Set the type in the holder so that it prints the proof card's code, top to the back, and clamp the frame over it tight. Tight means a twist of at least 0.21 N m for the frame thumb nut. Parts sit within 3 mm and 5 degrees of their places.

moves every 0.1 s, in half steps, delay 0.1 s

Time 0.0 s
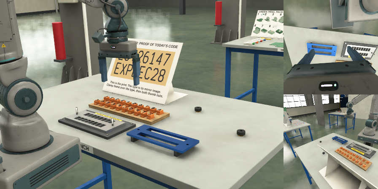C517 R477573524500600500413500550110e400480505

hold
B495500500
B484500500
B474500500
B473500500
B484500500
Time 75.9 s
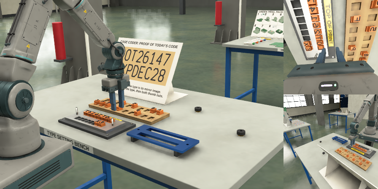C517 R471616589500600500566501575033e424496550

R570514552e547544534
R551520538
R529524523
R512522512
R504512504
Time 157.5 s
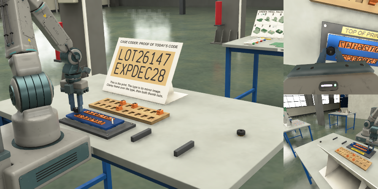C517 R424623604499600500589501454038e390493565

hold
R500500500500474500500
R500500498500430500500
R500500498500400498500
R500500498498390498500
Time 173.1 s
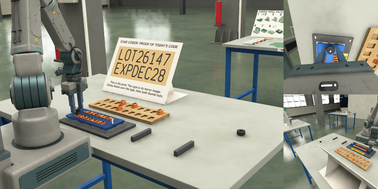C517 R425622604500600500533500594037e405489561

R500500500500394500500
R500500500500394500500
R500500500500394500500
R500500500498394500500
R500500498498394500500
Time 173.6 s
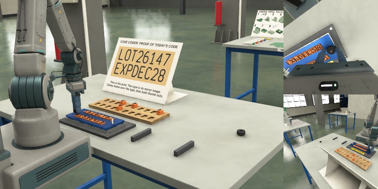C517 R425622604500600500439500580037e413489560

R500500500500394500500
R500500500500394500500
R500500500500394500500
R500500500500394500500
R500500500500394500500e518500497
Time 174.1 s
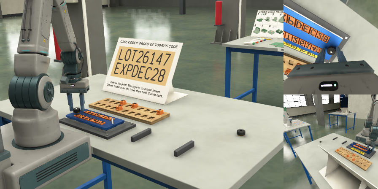C517 R425622604500600500400500503037e418489559

R500500498500392500500
R498500500500392500500
R500500500500394500500
R500500500500394500500
R500500500500394500500
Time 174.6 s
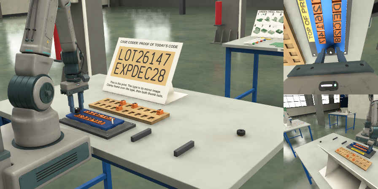C517 R425622604500600500443500418037e425489558

R500500500500394500500
R500500500500402500500
R500500500500438500500
R500500500500476500500
hold
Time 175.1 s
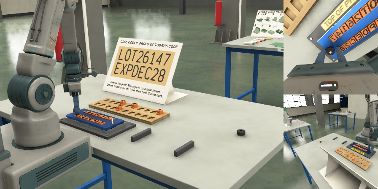C517 R425622604500600500526500403037e431490557

hold
R500500500500502500463
hold
hold
hold
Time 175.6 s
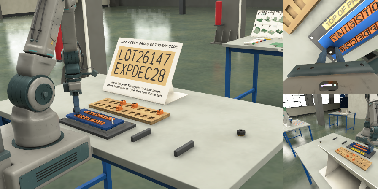C517 R425622604500600500526500403029e431490557

R500500498500508500500
R500500498500544500500
R500500498500584500500
R500500498500604500500
R500500498500606500500
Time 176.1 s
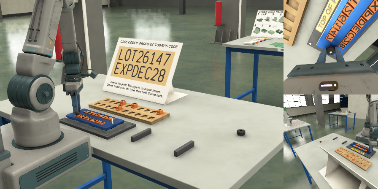C517 R425622604500600500485500401029e429490558

R502500498500606500500
R502500498500606500500
R502500498500608500500
R502498500500608500500
R502498500500606500500
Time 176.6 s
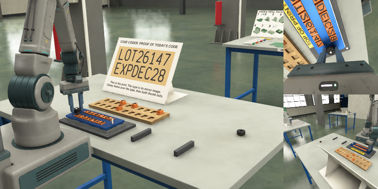C517 R425622604500600500409500458029e422489559

R502498500500606500500
R504498500500608500500
R504498500500608500500
R504498500500606500500
R504498500500606500500
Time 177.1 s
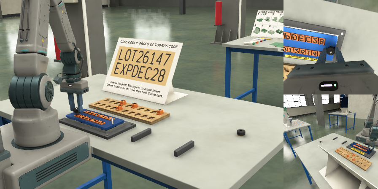C517 R424622604500600500415500553029e415489560

R506498500502608500500
R506498500502608500500
R506496500502606500500
R506496500502606500500
R506496500502608500500
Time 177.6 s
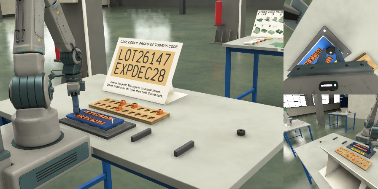C517 R424622604499600500497500600029e408489561

R506496500502608498500
R506496498502608498500
R506496498502608498500
R508494498502606498500
R508494498502606498500
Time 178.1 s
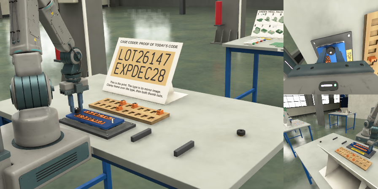C517 R424623604499600500587501550029e399491563

R506494498502608498500
R506494500502610500500
R506494502502610500500e452514508
R506494502502602498500
R506494502502566498500
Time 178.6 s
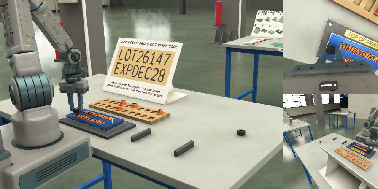C517 R424623604500600500591500458029e388494565

R506496502500528498500
R506496500500508500500
hold
hold
R506496500500500498514
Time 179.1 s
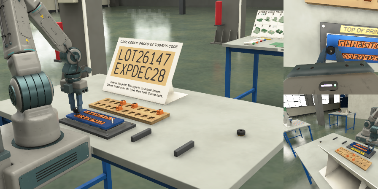C517 R424622604499600500585500447028e387494566

R506496500500500498509
R502498500500494500500
R500502500500456500500
R500502500500416500500
R500500500498398500500
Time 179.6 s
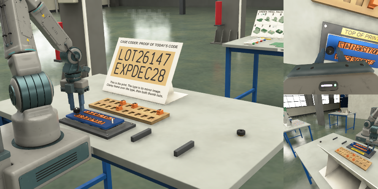C517 R425622604500600500594500466037e388494565

R500500500498402498500
R500500500500438500500
R500500498500478500500
R502498500500496500500
R500500500
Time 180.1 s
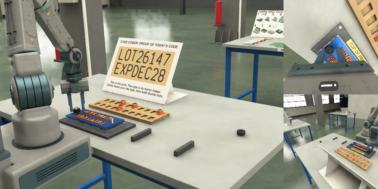C517 R425622604500600500597500523037e395491564

R500500500
R500500500500502500463
hold
hold
hold
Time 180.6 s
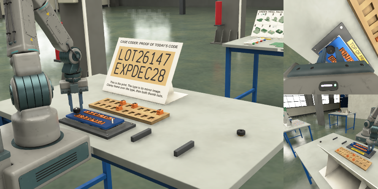C517 R424622604500600500597500523028e395491564

R506500502500508500500
R506498502502544500500
R506498502502586500500
R506498502502608498500
R506498504502604498500
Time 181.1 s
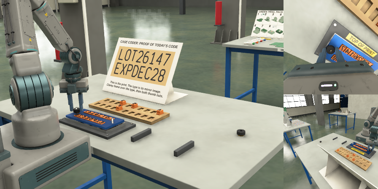C517 R424622604499600500599501484029e392492564

R506498502502568498500
hold
hold
R506500500
R506500500500504500514
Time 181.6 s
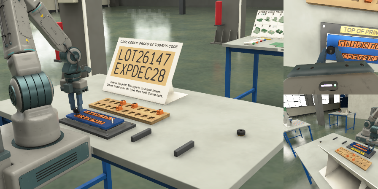C517 R424622604500600500586500448028e387494565

R506500500500504500509
hold
hold
hold
hold
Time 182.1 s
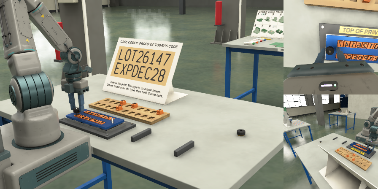C517 R425622604500600500585500447037e387494566

R500488500
R504474498e487492480
R520458491e483492475
R542452485500498498500e489492476
R573464474500488498500e520490491
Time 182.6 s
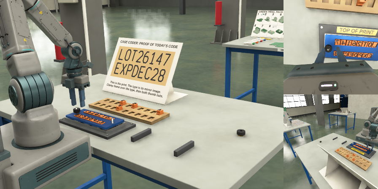C517 R429615602500600500585500447037e384492561

R597484465498478500500
R609496460498468500500
R609500460498458500500
R607500458500454500500e584494507
R607500460500454498500e582498507
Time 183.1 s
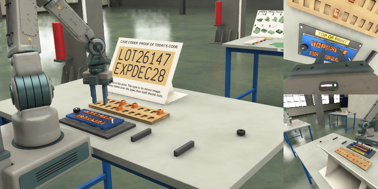C517 R453612593500600500596500472037e398491563

R609500458498456498500
R607500460498456498513
R607500460498454500500
R607500458500454500500
R607500458500454500500
